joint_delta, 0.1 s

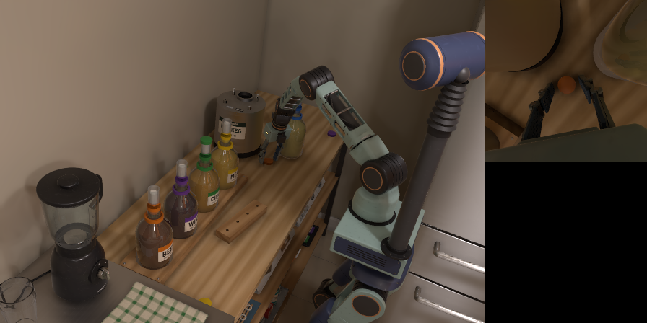R joints 23 59 -21 82 35 33 -23, 542 -372 28, 17 -11 -98, -60 -80 -1, 61. Torso joints 405. Base. Camera -101 1319 1219, 34 -75 -56, -88 -47 9

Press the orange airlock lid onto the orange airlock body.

R501502501499500500500472
